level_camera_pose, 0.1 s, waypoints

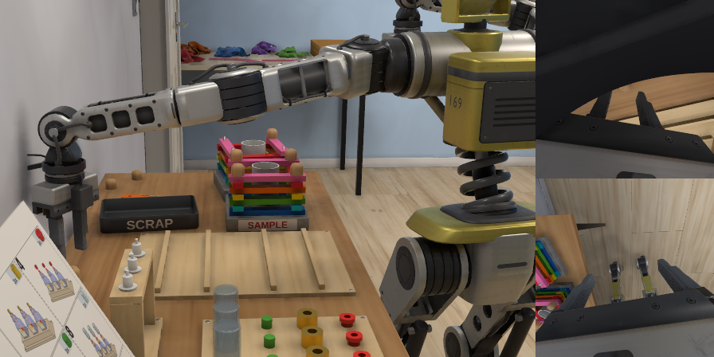R 335 266 1763, 0 100 0, 97 0 25, 110. L -332 457 1148, 0 100 -1, 45 0 89, 42. Base. Camera 509, 0 28 96, 100 -1 0
R584567691500600500597500525110 L417614537500600499545500589042 B500500500

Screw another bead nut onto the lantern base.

L417614537500600499545501589042
